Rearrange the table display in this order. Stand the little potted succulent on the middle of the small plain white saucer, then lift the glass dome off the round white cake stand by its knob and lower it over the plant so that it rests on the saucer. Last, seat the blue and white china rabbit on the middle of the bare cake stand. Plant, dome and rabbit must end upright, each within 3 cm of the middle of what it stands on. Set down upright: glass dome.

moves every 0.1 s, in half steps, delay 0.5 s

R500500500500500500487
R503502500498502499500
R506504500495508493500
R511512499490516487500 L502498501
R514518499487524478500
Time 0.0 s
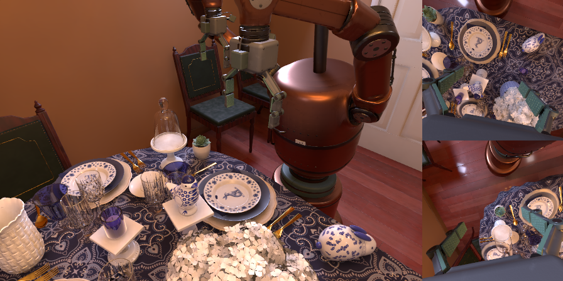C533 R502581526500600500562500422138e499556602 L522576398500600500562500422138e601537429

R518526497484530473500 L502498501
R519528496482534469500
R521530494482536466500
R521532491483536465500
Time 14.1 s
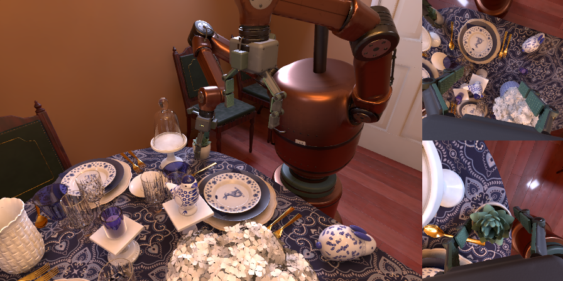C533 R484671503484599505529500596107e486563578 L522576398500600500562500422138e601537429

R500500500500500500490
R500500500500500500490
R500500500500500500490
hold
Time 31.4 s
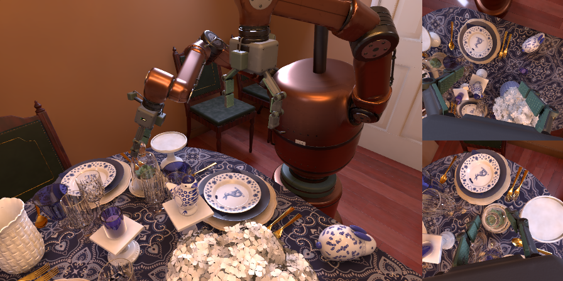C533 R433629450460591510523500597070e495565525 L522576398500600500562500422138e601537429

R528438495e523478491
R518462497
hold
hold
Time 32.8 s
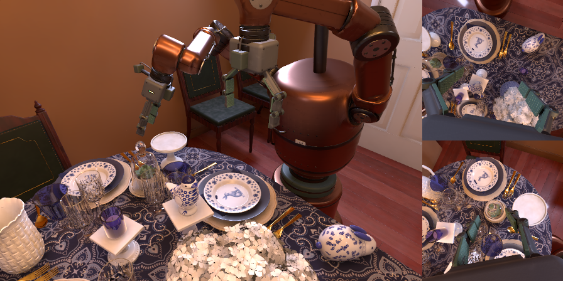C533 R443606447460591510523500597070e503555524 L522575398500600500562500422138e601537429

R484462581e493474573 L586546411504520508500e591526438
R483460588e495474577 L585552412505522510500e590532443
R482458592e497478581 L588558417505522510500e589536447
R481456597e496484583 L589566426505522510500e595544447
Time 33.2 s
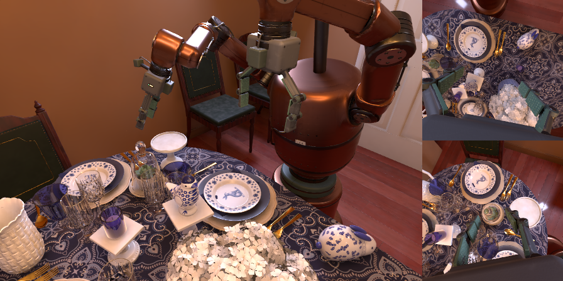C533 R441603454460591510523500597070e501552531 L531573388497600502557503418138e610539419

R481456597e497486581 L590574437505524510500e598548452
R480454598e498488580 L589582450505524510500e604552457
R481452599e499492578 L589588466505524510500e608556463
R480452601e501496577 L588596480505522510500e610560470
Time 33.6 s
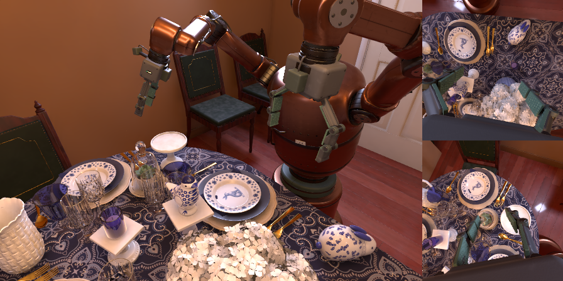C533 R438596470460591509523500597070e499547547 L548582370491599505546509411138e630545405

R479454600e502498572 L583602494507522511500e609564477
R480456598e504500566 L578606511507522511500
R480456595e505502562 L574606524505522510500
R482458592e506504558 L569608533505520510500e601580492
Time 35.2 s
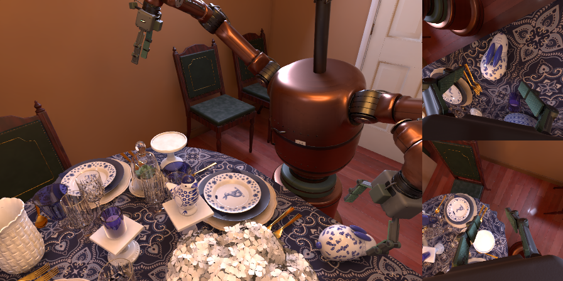C533 R426570527460591509523500597070e500547587 L594647370478595522500522403138e689584396

L498538509
L496558515502496501500
L491566516502498501484
L489566517
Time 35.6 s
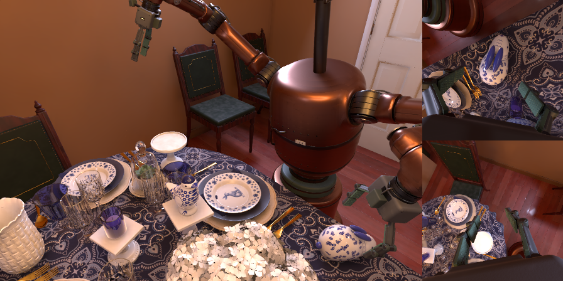C533 R425569530460591510523500597070e500547588 L595651371478595522500522403138e689585396

L487564515
L488554514
L491542511
L494524508
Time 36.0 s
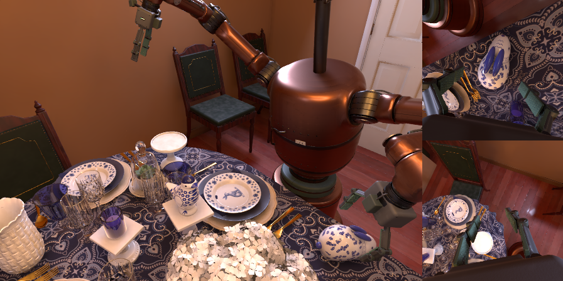C533 R425569530460591510523500597070e500547588 L594657372478595522501523403138e689585396

L497510503
hold
L500500500500498500460
L500500500500498500460
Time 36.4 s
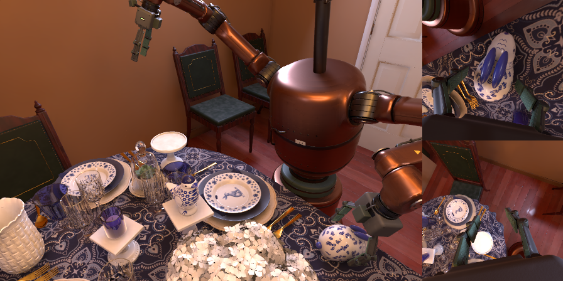C533 R425569530460591510523500597070e500547588 L592668375478595523501523403122e687585395

L500500500500500500460
L502500501500500500460
L502498501500500500460
L502500501500500500460
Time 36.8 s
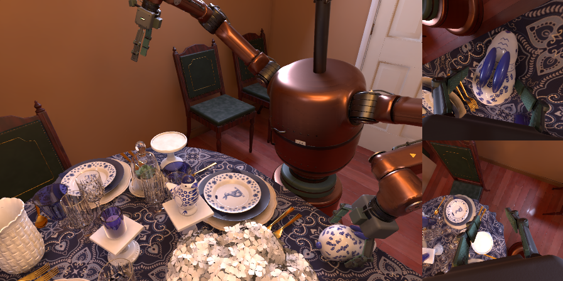C533 R425569530460591510523500597070e500547588 L591670375477595522501523403122e686584394

L502500501500500500490
L502500501500500500490
L502500501500500500490
hold
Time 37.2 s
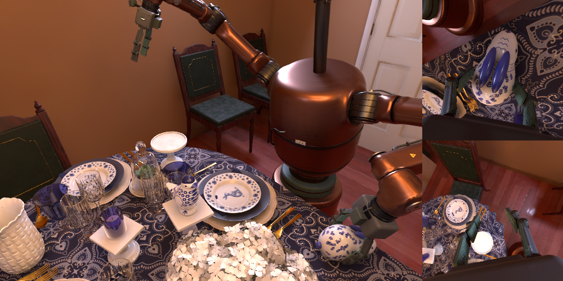C533 R425569530460591510523500597070e500547588 L591670375477595522502523403094e686584394

hold
hold
L502486501
L499472502
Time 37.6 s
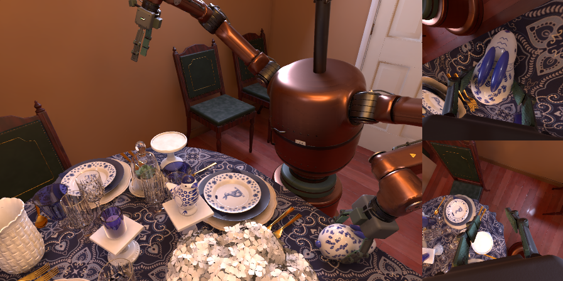C533 R425569530460591510523500597070e500547588 L591670375477595522502523403092e686584394

L493454505
L481442510
L458440525
L434446541500498500500
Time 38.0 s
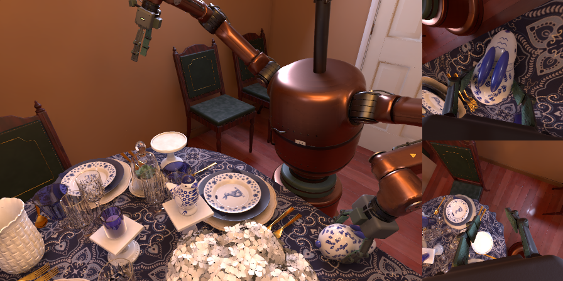C533 R425569530460591510523500597070e500547588 L591670375477595522502523403092e686585394

L413450557
L399452567500496500500
L394450570500496500500e414448484
L392450571e410444489
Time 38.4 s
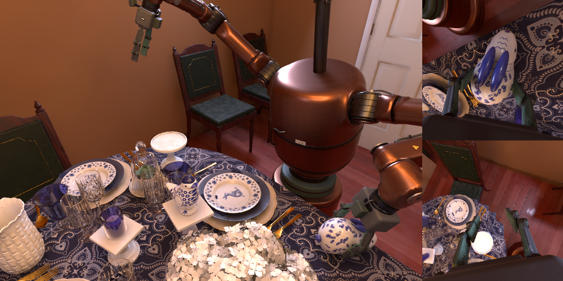C533 R425568530460591510523500597070e500547588 L589662377477595522502523403092e686584395

L391450570500496500500e406444494
L391450570500496503500e403446500
R502500501 L392452571500494503500
L391450570500494503500
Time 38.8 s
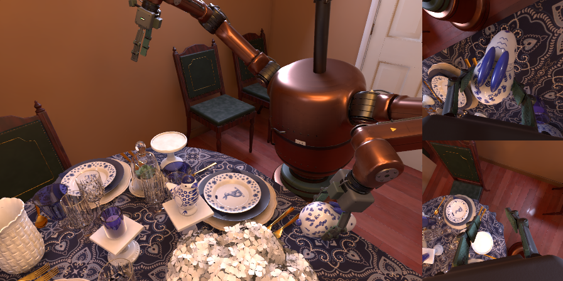C533 R425569530460591510523500597070e500547588 L575655386477595522504523403092e678579392

L392452571
L392452571500496500500e394456520
L392454571500496500500e393456527
L393454574500494503500e395458534
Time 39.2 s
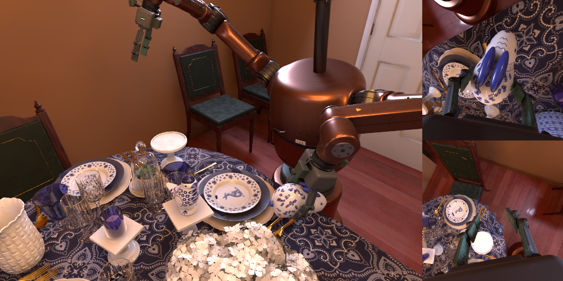C533 R425569530460591510523500597070e500547588 L556647398477595521506523403092e661569390

L393456574500494503500e395464537
L394460576500494503500e397470541
L393462577499494502500e396474546
L394464578500494500500e396480551
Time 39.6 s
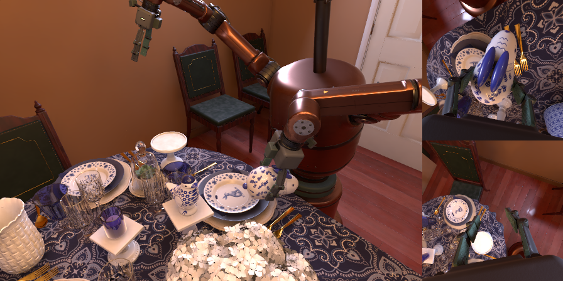C533 R425569530460591510523500597070e500547588 L537639410477595520509523403092e643562392

L395464581e398484555
L396468582500494503500e399488561
L395470584500494503500e400492565
L396474585e402498569
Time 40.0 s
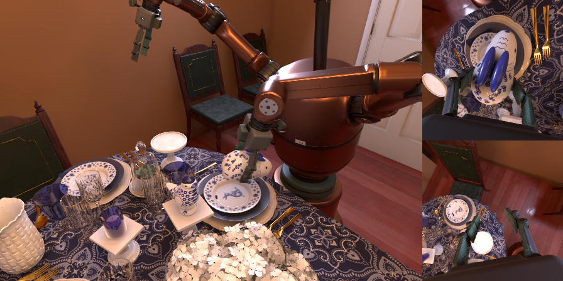C533 R425569530460591510523500597070e500547588 L518632423476595520512523403092e624555398

L398478587500496503500e401504574
L400484591500496503500e406510577
L401490592500494503500e406516583
L403492593e405524587
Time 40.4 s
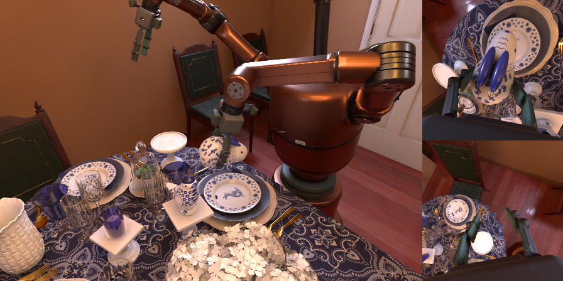C533 R425569530460591510523500597070e500547588 L500627437475595519516523404092e606552408

L406498596499494502500e410530594
L406500596e410540600
L407506597499496502500e414550608
L407508594500496503500e415560616
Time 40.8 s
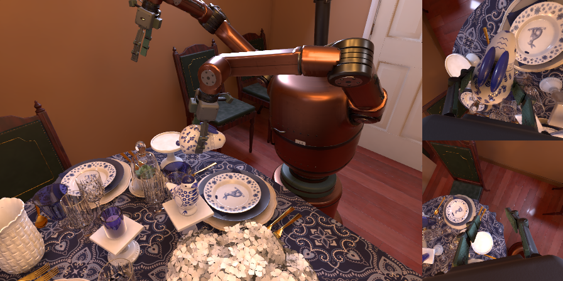C533 R425569530460591510523500597070e500547588 L482624452475595518518523404092e588553421

L416514586e427566614
L431518572e435568608
L452522551
L470522529
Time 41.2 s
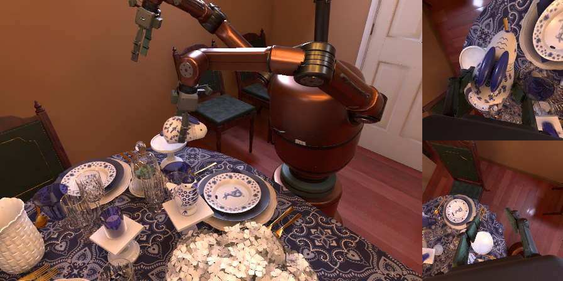C533 R425569530460591510523500597070e500547588 L463624470475595517521523405092e568560442

L486514514
hold
hold
hold
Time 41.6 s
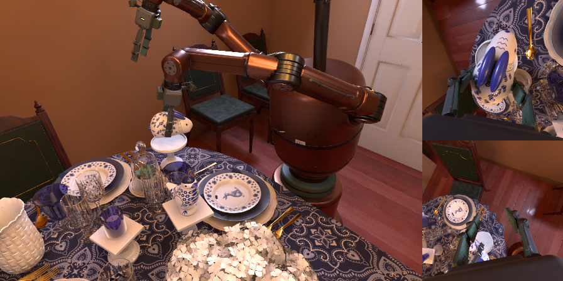C533 R425569530460591510523500597070e500547588 L451627483474595517522523405092e558569457

hold
hold
hold
L503494500
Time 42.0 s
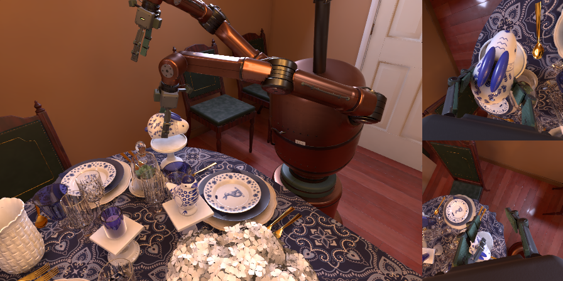C533 R425569530460591510523500597070e500547588 L448630485473595517522523405092e555575463

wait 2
L504512498
L504526498
L504540498
L503538500
L503532500
L503524500
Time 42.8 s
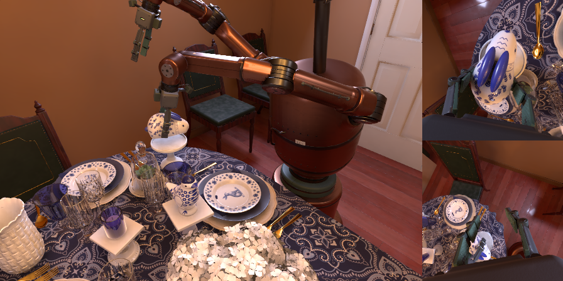C533 R425569530460591510523500597070e500547588 L448630485473595517522523405092e555575463

hold
L503504500
hold
L499502502
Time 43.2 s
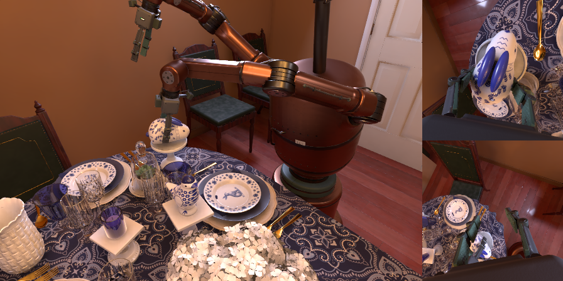C533 R425569530460591510523500597070e500547588 L448636485473595517522523405092e555576460

hold
hold
L499502502499500502536
hold
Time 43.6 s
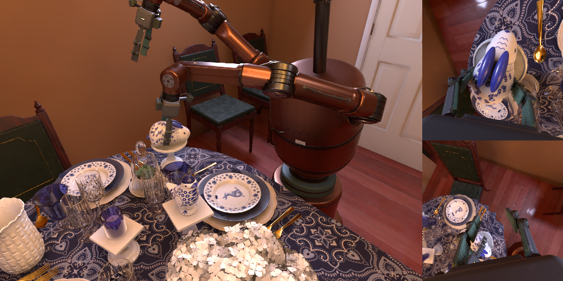C533 R425569530460591510523500597070e500547588 L449639485474595517522523405092e554577459

hold
hold
hold
hold
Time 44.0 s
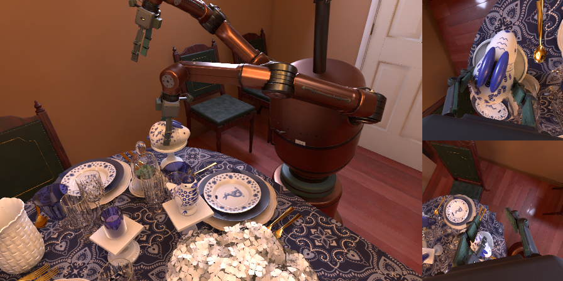C533 R425569530460591510523500597070e500547588 L449639485474595517522523405092e554577459

hold
hold
L503494500
L507476495e508480496
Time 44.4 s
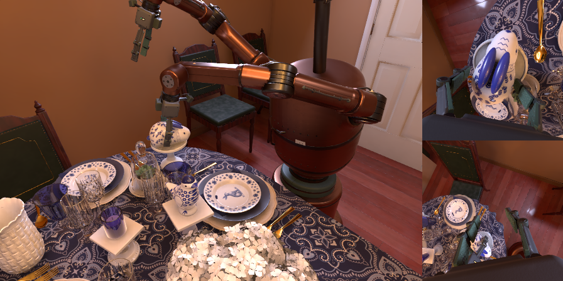C533 R425569530460591510523500597070e500547588 L449639485474595517522523405119e554577459

Re504496501 L513450490e515466494
L523420485e519454493
L530406483e526452491
L528396476e529450490
L531390479e529452496
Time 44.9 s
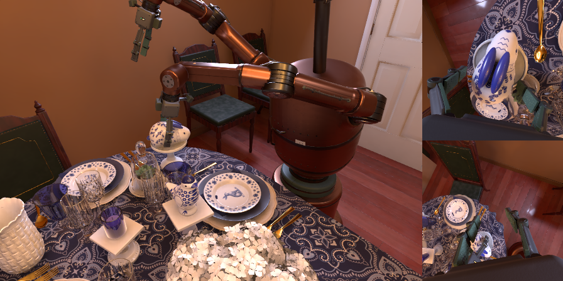C533 R425569530460591510523500597070e500547588 L449639485474595517522523405128e554577459

L530400483500502500500e520462501
L524418487e516470506
L515452492
hold
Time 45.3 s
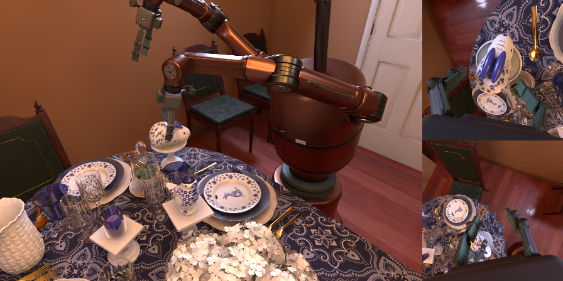C533 R425569530460591510523500597070e501547588 L452626483473595517522523405128e559568457

hold
hold
hold
hold
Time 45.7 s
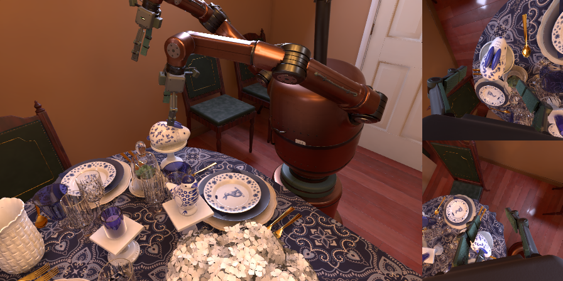C533 R425568530460591510523500597070e501546588 L456611480473595517522523405128e561563457

hold
hold
hold
hold
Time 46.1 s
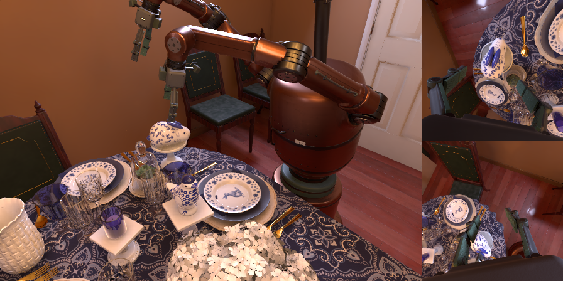C533 R425569530460591510523500597070e501547588 L457608480473595517521523405128e562562458

hold
hold
hold
hold
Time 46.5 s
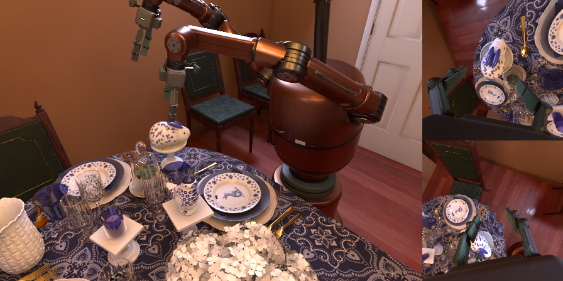C533 R425569530460591510523500597070e501547588 L457608480473595517521523405128e562562458

hold
L501498498
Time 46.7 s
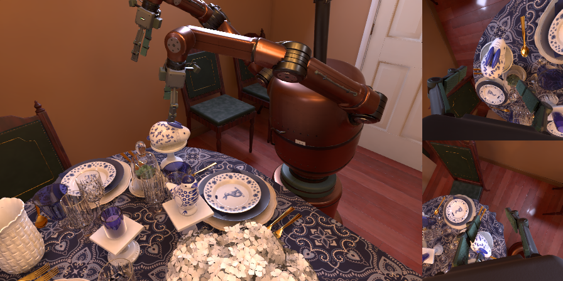C533 R425569530460591510523500597070e501547588 L457608480474595517521523405128e562562458

done
